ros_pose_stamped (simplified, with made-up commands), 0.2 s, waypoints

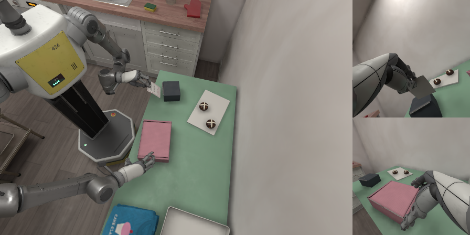R 613 -103 160, -32 57 -76, 78 61 13, 104, tips 9 -10 133, 25 112 135, 6 112 135, -12 113 131. L 409 255 193, 64 43 -64, -53 -35 -77, 0, tips 17 -42 134, 26 -55 136, 6 -57 135, -11 -46 60. Base. Camera 829 -200 976, -19 41 -89, 85 52 6
right_pose: {position: {x: 0.6130, y: -0.1027, z: 0.1595}, orientation: {x: -0.390, y: -0.852, z: -0.204, w: 0.282}}
right_gripper: {position: 0.1037}
right_thumb: {thumb_x: 0.0087, thumb_y: -0.0104, thumb_z: 0.1329}
right_index: {index_x: 0.0249, index_y: 0.1122, index_z: 0.1349}
right_middle: {middle_x: 0.0064, middle_y: 0.1124, middle_z: 0.1354}
right_ring: {ring_x: -0.0116, ring_y: 0.1128, ring_z: 0.1313}
left_pose: {position: {x: 0.4092, y: 0.2551, z: 0.1929}, orientation: {x: -0.799, y: 0.427, z: -0.198, w: 0.374}}
left_gripper: {position: 0.0000}
left_thumb: {thumb_x: 0.0172, thumb_y: -0.0424, thumb_z: 0.1337}
left_index: {index_x: 0.0255, index_y: -0.0547, index_z: 0.1355}
left_middle: {middle_x: 0.0061, middle_y: -0.0566, middle_z: 0.1345}
left_ring: {ring_x: -0.0107, ring_y: -0.0463, ring_z: 0.0599}
base: {forward: 0.0000, left: 0.0000, turn_left: 0.000}

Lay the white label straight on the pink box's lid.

right_pose: {position: {x: 0.6136, y: -0.1029, z: 0.1591}, orientation: {x: -0.391, y: -0.852, z: -0.204, w: 0.282}}
right_thumb: {thumb_x: 0.0092, thumb_y: -0.0105, thumb_z: 0.1330}
right_index: {index_x: 0.0248, index_y: 0.1119, index_z: 0.1349}
right_middle: {middle_x: 0.0063, middle_y: 0.1124, middle_z: 0.1353}
right_ring: {ring_x: -0.0116, ring_y: 0.1130, ring_z: 0.1313}
left_pose: {position: {x: 0.4492, y: 0.2125, z: 0.1938}, orientation: {x: -0.794, y: 0.437, z: -0.203, w: 0.370}}
left_thumb: {thumb_x: 0.0162, thumb_y: -0.0493, thumb_z: 0.1317}
left_index: {index_x: 0.0245, index_y: -0.0507, index_z: 0.1341}
left_middle: {middle_x: 0.0064, middle_y: -0.0548, middle_z: 0.1335}
left_ring: {ring_x: -0.0107, ring_y: -0.0461, ring_z: 0.0602}
base: {forward: 0.0000, left: 0.0001, turn_left: 0.000}
